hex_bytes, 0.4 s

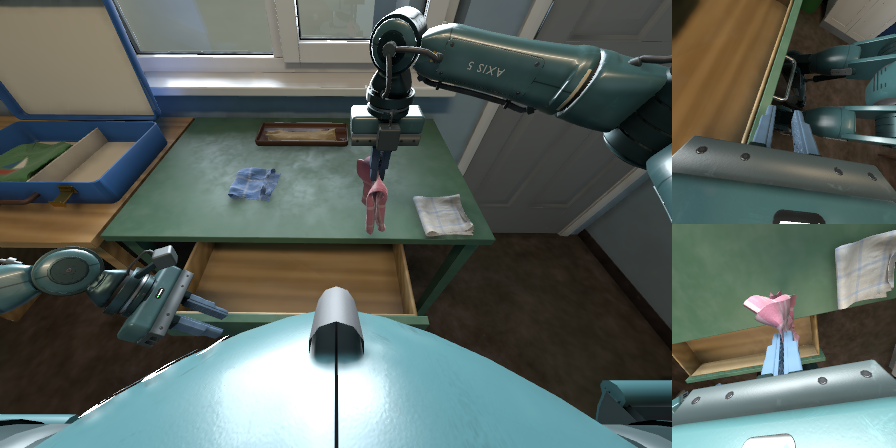R 80 291 375, 0 100 0, 100 0 0, 3. L -212 438 141, 67 74 -8, 7 -17 -98, 24. Base. Head 0 50. Camera 1207, 0 76 65, 100 0 0

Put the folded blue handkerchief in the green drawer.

7D981A800800800800F6C80079279A80A79877EA82800800800800800
